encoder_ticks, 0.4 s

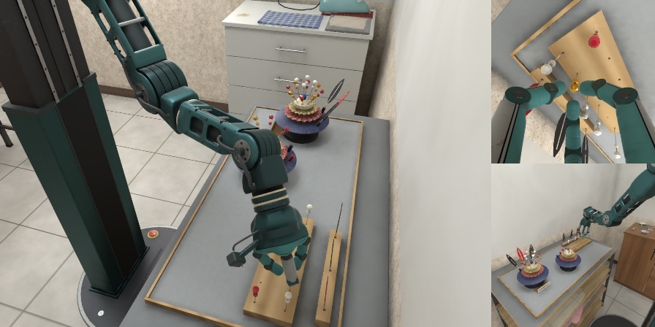R joints 27 33 60 -22 -52 -133, 589 -277 100, 21 2 -98, -45 89 -8, 21, tips 0 -19 153, 16 9 152, -16 10 153. Torso joints 792. Base. Camera 638 -674 675, -24 74 -63, 95 30 -1
2355,2427,2730,1799,1458,534,21,0,-19,153,16,9,152,-16,10,153,792,0,0,2048

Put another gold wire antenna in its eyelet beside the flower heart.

2350,2436,2667,1775,1512,572,21,0,-19,153,15,9,152,-16,9,153,792,0,0,2048
